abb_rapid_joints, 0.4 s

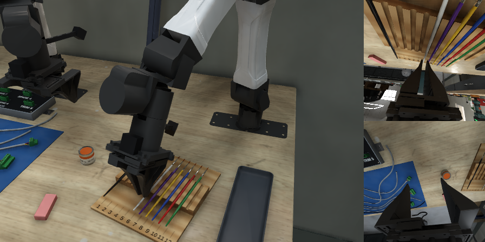R joints 38 10 92 78 90 38, 268 -106 132, 0 0 -100, 1 100 0, 75. L joints 27 7 119 25 97 13, 395 144 39, 49 -11 -86, 21 98 0, 10. Camera 772 332 481, -79 -24 -56, -30 95 1
T_ROB_R: MoveAbsJ [37.5,9.6,91.7,78.4,90.0,38.2], vmax, fine, tool0;
T_ROB_R: g_MoveTo 75.0;
T_ROB_L: MoveAbsJ [26.8,7.1,118.6,24.9,97.2,12.9], vmax, fine, tool0;
T_ROB_L: g_MoveTo 9.7;

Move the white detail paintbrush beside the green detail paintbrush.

T_ROB_L: MoveAbsJ [27.1,8.0,119.5,23.2,97.2,13.1], vmax, fine, tool0;
T_ROB_L: g_MoveTo 10.0;
